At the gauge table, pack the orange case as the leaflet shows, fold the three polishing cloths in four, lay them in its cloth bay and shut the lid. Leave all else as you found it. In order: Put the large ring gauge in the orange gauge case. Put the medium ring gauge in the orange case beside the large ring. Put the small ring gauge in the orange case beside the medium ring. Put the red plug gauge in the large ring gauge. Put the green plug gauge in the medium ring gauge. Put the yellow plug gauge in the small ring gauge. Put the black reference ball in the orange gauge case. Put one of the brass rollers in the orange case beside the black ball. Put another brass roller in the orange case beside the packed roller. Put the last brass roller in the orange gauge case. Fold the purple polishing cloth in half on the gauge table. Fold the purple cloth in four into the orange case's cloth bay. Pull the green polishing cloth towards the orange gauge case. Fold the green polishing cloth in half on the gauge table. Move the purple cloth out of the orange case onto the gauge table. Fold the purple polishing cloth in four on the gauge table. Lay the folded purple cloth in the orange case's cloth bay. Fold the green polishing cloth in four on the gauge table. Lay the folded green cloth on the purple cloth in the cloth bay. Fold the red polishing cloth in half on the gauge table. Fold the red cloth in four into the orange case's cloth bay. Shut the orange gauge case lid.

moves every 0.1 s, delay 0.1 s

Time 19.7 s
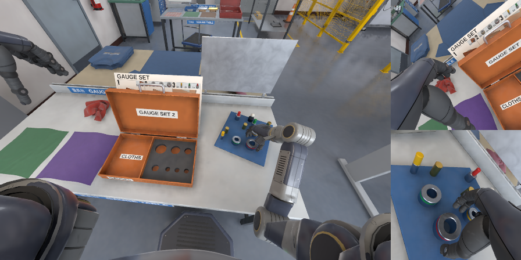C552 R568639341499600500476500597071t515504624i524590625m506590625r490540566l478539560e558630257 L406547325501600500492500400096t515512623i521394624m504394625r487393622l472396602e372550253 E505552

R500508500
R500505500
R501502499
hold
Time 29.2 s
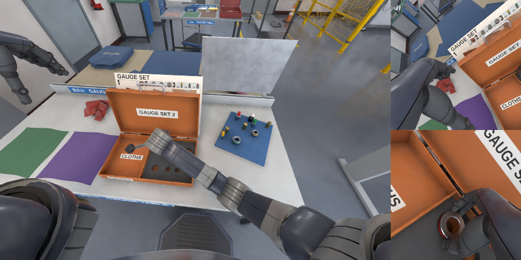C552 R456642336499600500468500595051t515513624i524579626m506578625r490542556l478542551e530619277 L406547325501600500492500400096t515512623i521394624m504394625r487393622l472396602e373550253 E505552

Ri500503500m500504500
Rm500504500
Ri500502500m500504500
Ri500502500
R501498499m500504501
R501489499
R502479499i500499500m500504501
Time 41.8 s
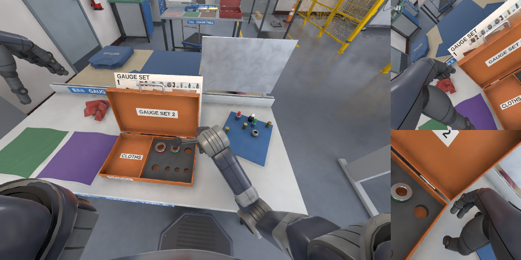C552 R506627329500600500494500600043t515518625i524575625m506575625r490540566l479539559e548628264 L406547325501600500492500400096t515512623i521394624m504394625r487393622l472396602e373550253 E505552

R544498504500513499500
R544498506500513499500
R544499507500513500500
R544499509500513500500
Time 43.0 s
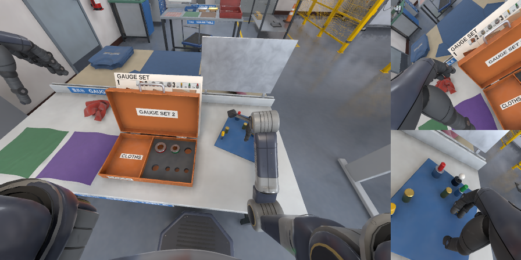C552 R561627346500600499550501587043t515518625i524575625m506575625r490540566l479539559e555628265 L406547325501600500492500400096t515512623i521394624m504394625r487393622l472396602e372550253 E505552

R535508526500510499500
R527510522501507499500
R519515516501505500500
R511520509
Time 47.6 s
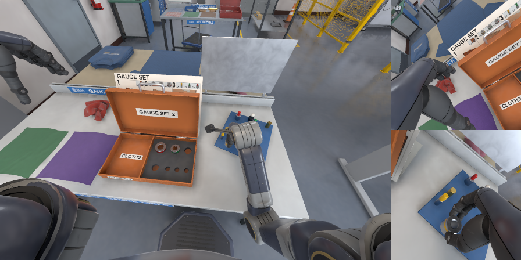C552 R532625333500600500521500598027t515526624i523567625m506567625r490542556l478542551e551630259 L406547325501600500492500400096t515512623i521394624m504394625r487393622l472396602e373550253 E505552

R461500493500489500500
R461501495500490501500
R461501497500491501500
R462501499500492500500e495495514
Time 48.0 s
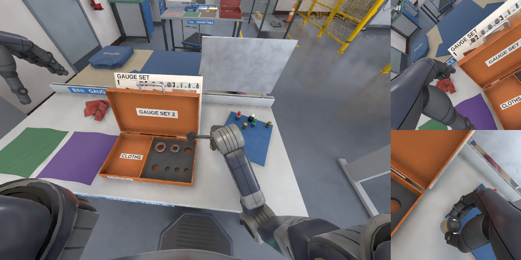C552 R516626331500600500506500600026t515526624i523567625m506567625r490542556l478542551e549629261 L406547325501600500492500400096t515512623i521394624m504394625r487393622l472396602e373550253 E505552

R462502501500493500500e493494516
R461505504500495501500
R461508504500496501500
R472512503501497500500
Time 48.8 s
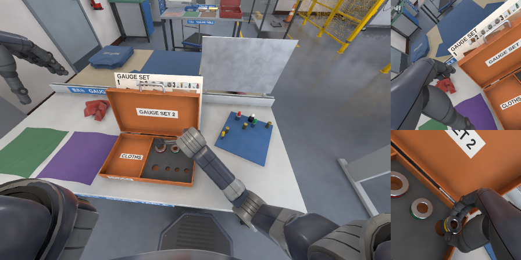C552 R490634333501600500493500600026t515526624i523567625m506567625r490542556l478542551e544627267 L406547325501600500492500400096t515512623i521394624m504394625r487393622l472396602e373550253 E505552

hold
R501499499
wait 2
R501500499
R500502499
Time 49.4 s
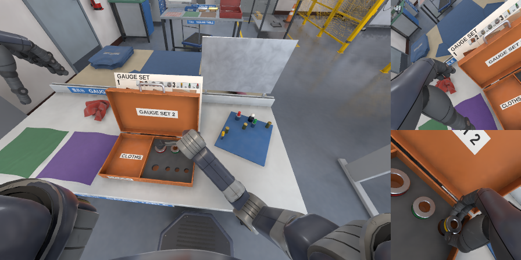C552 R489636333500600500493500600026t515526624i523567625m506567625r490542556l478542551e544627266 L406547325501600500492500400096t515512623i521394624m504394625r487393622l472396602e373550253 E505552

R500503499
R501502499
R501502499
R501502499
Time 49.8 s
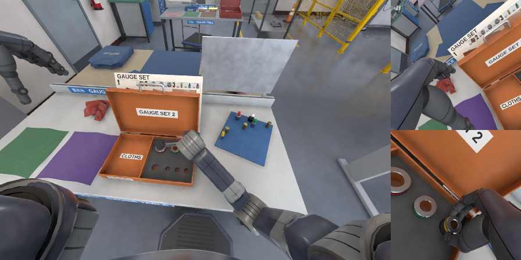C552 R489638333500600500493500600026t515526624i523567625m506567625r490542556l478542551e545627266 L406547325501600500492500400096t515512623i521394624m504394625r487393622l472396602e373550253 E505552

R501502499i499490497m500493498r500501500
R501502499
R501502499
R501502499
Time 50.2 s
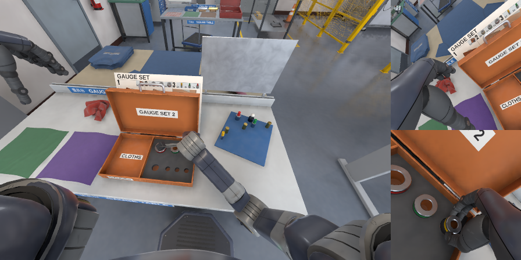C552 R489639333500600500493500600026t515526624i524567625m506568625r490543556l478542551e545628265 L406547325501600500492500400096t515512623i521394624m504394625r487393622l472396602e373550253 E505552

R501502499
R500502499
R500502499
R501502499
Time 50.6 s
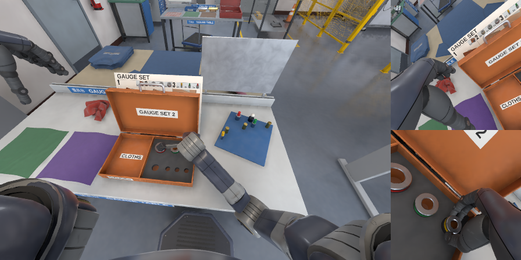C552 R489641333500600500494500600026t515526624i524567625m506568625r490543556l478542551e545628264 L406547325501600500492500400096t515512623i521394624m504394625r487393622l472396602e373550253 E505552

R501501499
hold
hold
R501499499t501509498i499495499m500496499
Rt501500500i500499500m500499500
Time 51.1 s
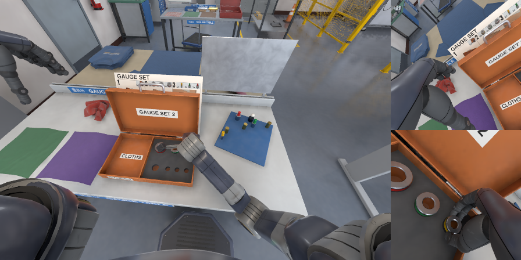C552 R489642333500600500493500600027t515526624i524567625m506568625r490543556l478542551e545628264 L406547325501600500492500400096t515512623i521394624m504394625r487393622l472396602e373550253 E505552

Rt500498500i500502500m500501500
Rt500497500i500503500m500503500
hold
hold
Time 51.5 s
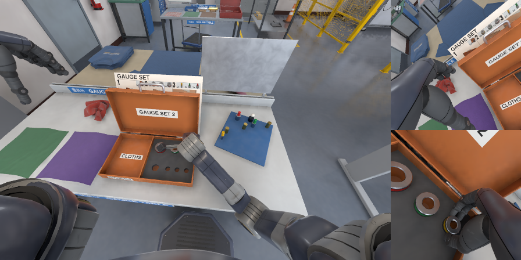C552 R489642333500600500493500600032t516523624i524570625m506570625r490543556l478542551e545628264 L406547325501600500492500400096t515512623i521394624m504394625r487393622l472396602e373550253 E505552

Rr500499502l500499502
Rr500497504l500499503
Rr500498506l501498506
Ri500501500r500499504l500500504
Rm500501500r500500502l500500502
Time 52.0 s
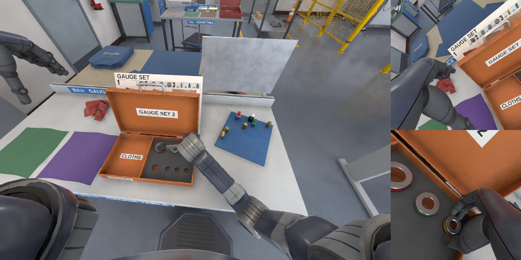C552 R489641333500600500493500600033t516522624i524571625m506571625r490540560l478540554e545628264 L406547325501600500492500400096t515512623i521394624m504394625r487393622l472396602e373550253 E505552

Rr500500502l500500502
hold
Rr500500502
Rr500500502l501500502
Rr500500502
Rr500500502
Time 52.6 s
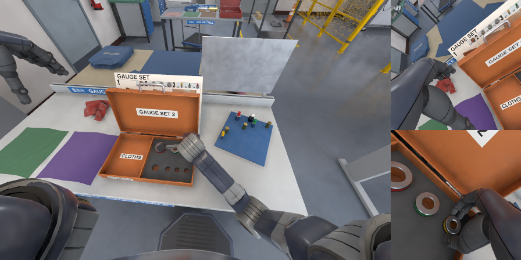C552 R489641333500600500493500600034t516522624i524572625m506572625r490540564l478540558e545628264 L406547325501600500492500400096t515512623i521394624m504394625r487393622l472396602e373550253 E505552

R501494499l500499501
R501484498
R503476498
R507473498
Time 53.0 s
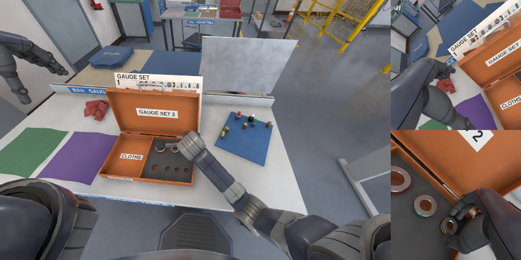C552 R489637333500600500493500600035t516522624i524572625m506572625r490540566l478539560e545628265 L406547325501600500492500400096t515512623i521394624m504394625r487393622l472396602e373550253 E505552

R517474498
R531478498500501500500
R540482499500502500500
R543486500500502500500
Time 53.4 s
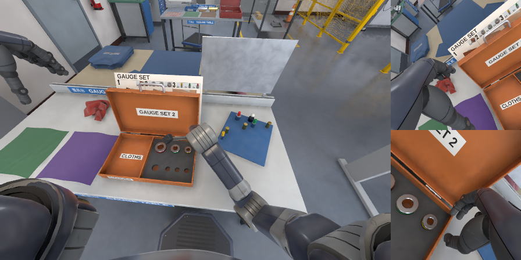C552 R499627332500600500495500600035t516522624i524572625m506572625r490540566l478539560e545627268 L406547325501600500492500400096t515512623i521394624m504394625r487393622l472396602e373550253 E505552

R542490502500502500500
R539493505500502500500
R537494509500502499500
R538495512500502499500
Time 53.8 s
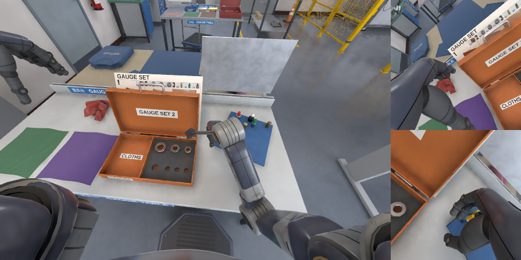C552 R517622335500600500498500600035t516522624i524572625m506572625r490540566l478539560e549628266 L406547325501600500492500400096t515512623i521394624m504394625r487393622l472396602e373550253 E505552

R539495516500502500500
R538495519500503500500
R537496522
R535497524500502500500
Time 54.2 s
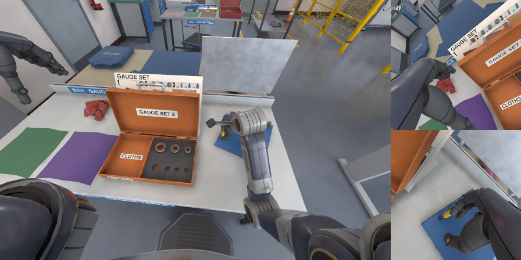C552 R533621342500600500501500600035t516522624i524572625m506572625r490540566l478539560e552627268 L406547325501600500492500400096t515512623i521394624m504394625r487393622l472396602e372550253 E505552

R532497526500503500500
R528498527501503500500
R524499529501502500500
R520500531500502500500
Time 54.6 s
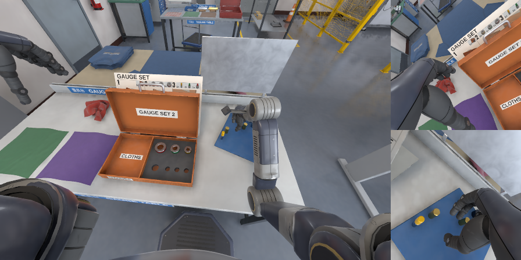C552 R547620355500600500505500600035t516522624i524572625m506572625r490540566l478539560e556624274 L406547325501600500492500400096t515512623i521394624m504394625r487393622l472396602e372550253 E505552

R518501535501502500500
R518502540501502500500
R517504541501503500500
R515506540501503500500
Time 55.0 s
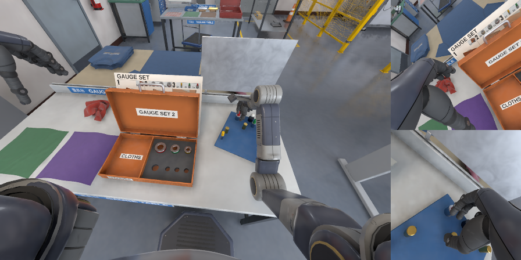C552 R555621372500600499508501600035t516522624i524572625m506572625r490540566l478539560e558618284 L406547325501600500492500400096t515512623i521394624m504394625r487393622l472396602e372550253 E505552

R513507535
R509509527501501500500
R506514518
R503521511
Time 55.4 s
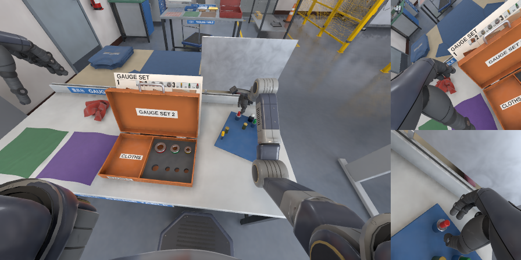C552 R559625386500600499510501599035t516522624i524572625m506572625r490540566l478539560e559611292 L406547324501600500492500400096t515512623i521394624m504394625r487393622l472396602e372550253 E505552

R502524505
R501521501
R501514500
hold
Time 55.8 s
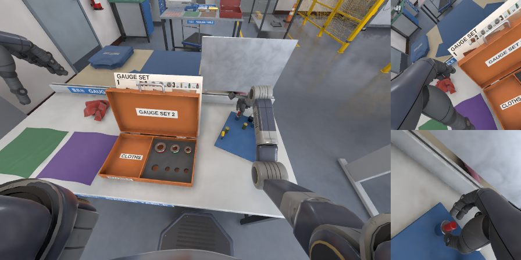C552 R560635389500600500510500599035t516522624i524572625m506572625r490540566l478539560e559612290 L406547324501600500492500400096t515512623i521394624m504394625r487393622l472396602e372550253 E505552

hold
hold
R500500498t499505500i500495500m500495500
R500500497
R501499497i500495500m500495500
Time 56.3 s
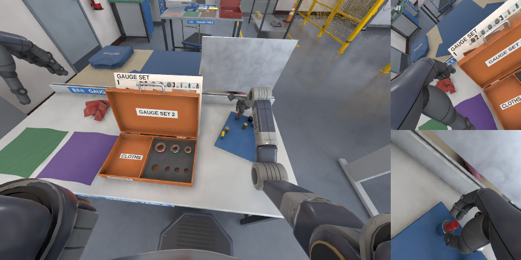C552 R560635388500600500510500599030t515524624i524570626m506570625r490540566l478539560e559612290 L406547324501600500492500400096t515512623i521394624m504394625r487393622l472396602e372550253 E505552

Rt500504500i500494500m500495500
R501499499t500504500i500495500m500495500
Rt500504500i500494500m500495500
Rt500504500i500494500m500495500
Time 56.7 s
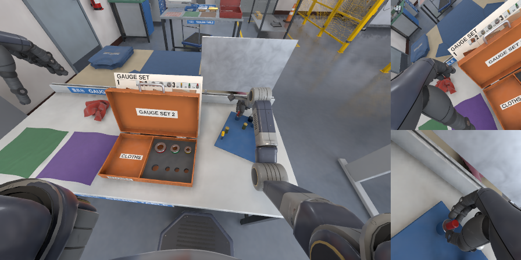C552 R560635388500600500510500599019t515529624i524563626m506563625r490540566l478539560e559613290 L406547325501600500492500400096t515512623i521394624m504394625r487393622l472396602e372550253 E505552

Rt500504500i500494500m500495500
Rt500504500i500494500m500495500
Rt500504500i500494500m500494500
Rt500500499i500499500m500494500
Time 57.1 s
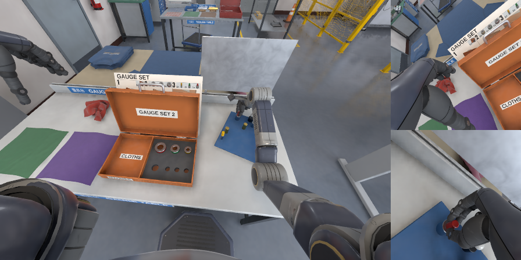C552 R560635388500600500510500599009t515533625i524556626m506557626r490540566l478539560e559613290 L406547324501600500492500400096t515512623i521394624m504394625r487393622l472396602e372550253 E505552

Rt501505499i499497499m500498499
Rt501512496i498495497m499496497r500500498l501501498
Rt501515496i498494498r500500497
Ri499494498l501501497
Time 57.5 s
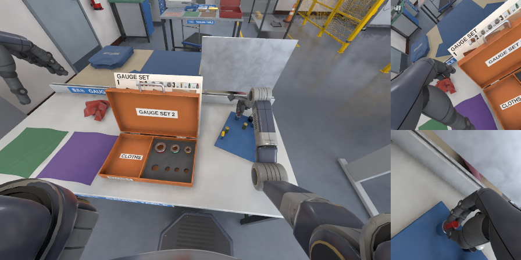C552 R560635388500600500510500599007t515534624i524556626m506556625r490540565l479539559e559613290 L406547324501600500492500400096t515512623i521394624m504394625r487393622l472396602e372550253 E505552

Ri499493497m500495497r500500497
Ri499492497m500494497r500500497l501500498
Rt502513496i498492497l500500498
Rr500500497l500500498
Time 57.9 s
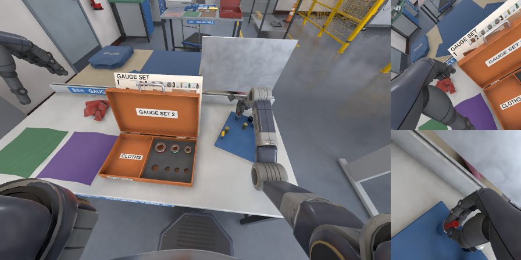C552 R560635388500600500510500599006t514535624i525555625m506556625r490540562l479540556e559613290 L406547325501600500492500400096t515512623i521394624m504394625r487393622l472396602e372550253 E505552

Rl500500498
R501497499t502514495r500501497l500501498
R501488499i498492497r500501497l500501498
R500477498m500494497l500501498
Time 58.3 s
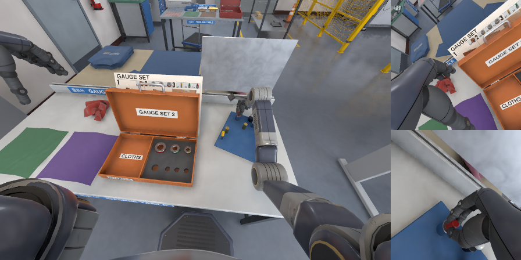C552 R560634388500600500510500599006t515535624i524556626m506556625r490541559l478540553e559613290 L406547324501600500492500400096t515512623i521394624m504394625r487393622l472396602e372550253 E505552

R499472495t502516495i498490497m500493497r500501498l500501498
R498471491i497490496m500492496
R495474482500499500500r500501499e503500500
R492479472500498500500t503517494r500502499
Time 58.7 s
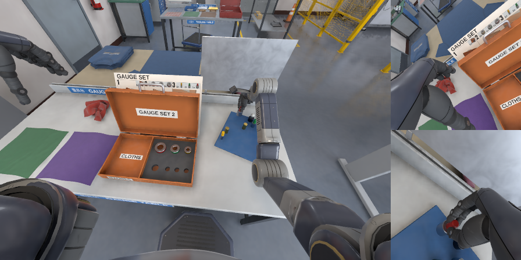C552 R558621384500600501509499600006t514535624i524555626m507556625r490542556l478542551e560611291 L406547324501600500492500400096t515512623i521394624m504394625r487393622l472396602e372550253 E505552

R489484463499498500500
R486486457499497500500
R484489455500496500500
R484492455500496500500
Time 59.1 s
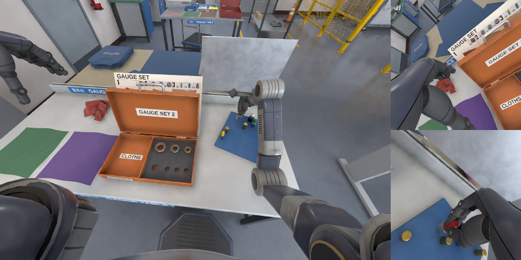C552 R553616369500600501506499600006t515535624i524556626m507556625r490543556l478542551e559615287 L406547324501600500492500400096t515512623i521394624m504394625r487393622l472396602e372550253 E505552

R483496460499496500500
R482499465499497500500
R478500468499497500500
R474500470499497500500
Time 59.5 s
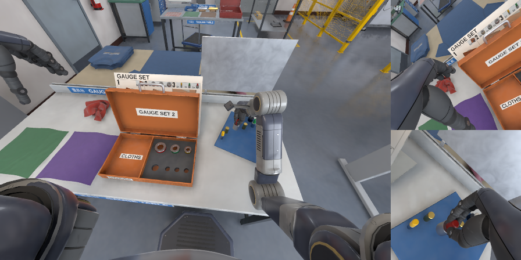C552 R545614352501600501501499600006t515535624i524556626m507556625r490543556l478542551e557621278 L406547325501600500492500400096t515512623i521394624m504394625r487393622l472396602e372550253 E505552

R470500471499497501500
R466500472499496501500
R464501474500496500500
R463501477500496500500
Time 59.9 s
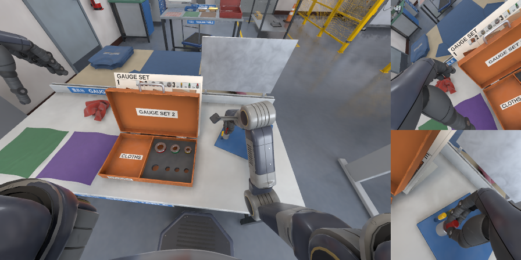C552 R531615340500600500495500600006t515535624i524556626m507556625r490543556l478542551e553625273 L406547325501600500492500400096t515512623i521394624m504394625r487393622l472396602e372550253 E505552

R462500480500497500500
R462500483500497500500
R463501487499496500500
R463501492499496501500
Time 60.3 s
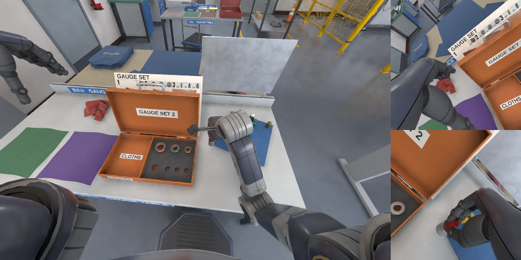C552 R514615332501600500490500600006t515535624i524556626m507556625r490543556l478542551e549626271 L406547325501600500492500400096t515512623i521394624m504394625r487393622l472396602e373550253 E505552

R463501495500497501500
R463501496500497500500
R462502497500496500500
R461502499500496501500
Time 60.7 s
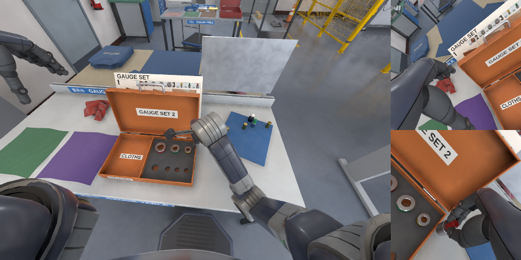C552 R497616330501600500485500599006t515535624i524556626m507556625r490543556l478542551e543624274 L406547325501600500492500400096t515512623i521394624m504394625r487393622l472396602e373550253 E505552

R460503500500497501500
R460503501501497500500
R461504502501497500500
R461504504500497501500
